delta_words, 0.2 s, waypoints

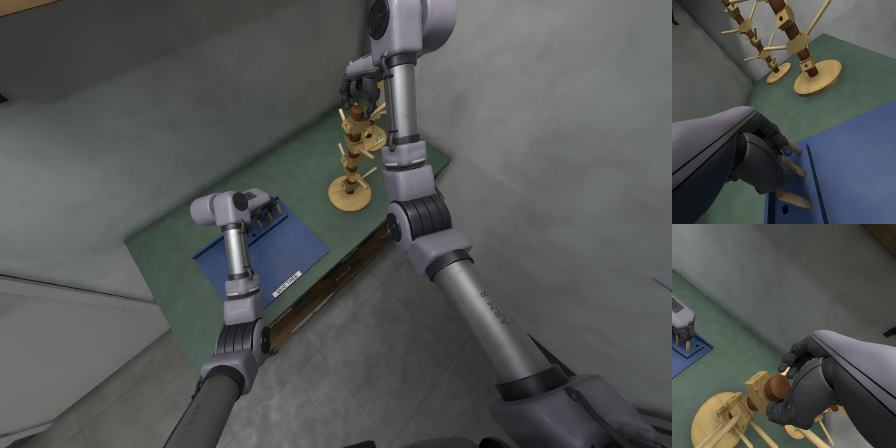R 55 372 505, 0 100 0, -72 0 69, 43, tips 16 18 124, 23 76 125, 5 76 125, -11 40 66, -27 38 59. L -230 667 367, 4 100 6, -53 7 -85, 16, tips 15 -32 125, 22 -63 125, 5 -62 125, -11 -40 66, -27 -38 59. Base. Camera 752, 0 90 44, 100 0 0

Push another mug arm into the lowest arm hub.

R left 1 cw 29 open 1t500499501i500500500m500501500r500500500l500500500 L down 6 tipaway 0 close 7t500495500i500504500m500505500r500500500l500500500 B500499501
